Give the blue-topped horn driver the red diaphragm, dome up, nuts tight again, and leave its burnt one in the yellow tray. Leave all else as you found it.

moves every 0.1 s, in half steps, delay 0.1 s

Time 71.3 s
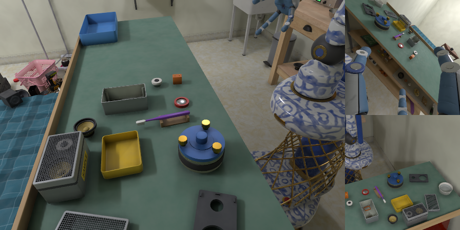C541 R584575466423542453445493583142t500418647i571541647m429541647e639505428

hold
B503501500
B512504500
B524507500
B534510500
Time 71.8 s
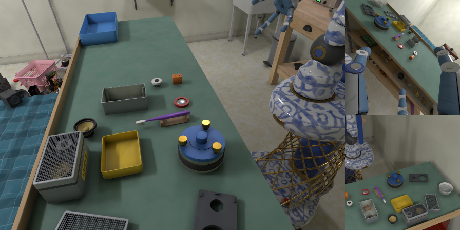C541 R581575463423542453445493583142t500418647i571541647m429541647e634505425

B540512500
B543513500
B542513500
B537511500
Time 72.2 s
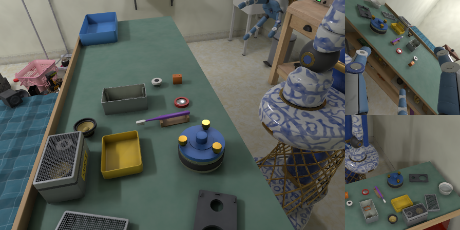C541 R565575452423542453445493583142t500418647i571541647m429541647e620505414

B529509500
B519506500
hold
hold
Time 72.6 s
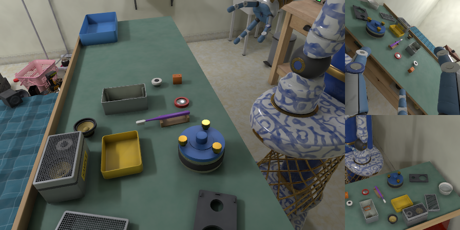C541 R558575446423542453445493583142t500418647i571541647m429541647e612505408

hold
hold
hold
hold
